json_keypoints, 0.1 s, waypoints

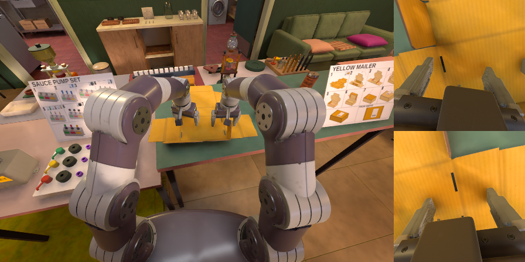R 521 -138 17, 17 1 -98, 3 -100 0, 94. L 532 37 29, 25 -6 -97, -31 -95 -3, 89. Base. Head 0 49. Camera 35 -16 526, 65 1 -76, 0 -100 -1
{"right": {"points": [500.5, -138.4, 135.3, 519.7, -80.8, 17.2, 523.1, -194.5, 17.1]}, "left": {"points": [501.2, 44.3, 144.7, 514.6, -14.5, 27.4, 548.8, 89.4, 30.3]}, "base": [0.0, 0.0, 0.000], "head": [0.000, 0.850]}

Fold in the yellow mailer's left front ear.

{"right": {"points": [501.3, -138.0, 124.8, 520.1, -80.2, 6.7, 523.5, -194.0, 6.4]}, "left": {"points": [492.9, 55.3, 155.5, 512.3, 15.9, 38.6, 534.1, 81.8, 40.7]}, "base": [0.0, 0.7, -0.001], "head": [-0.006, 0.849]}
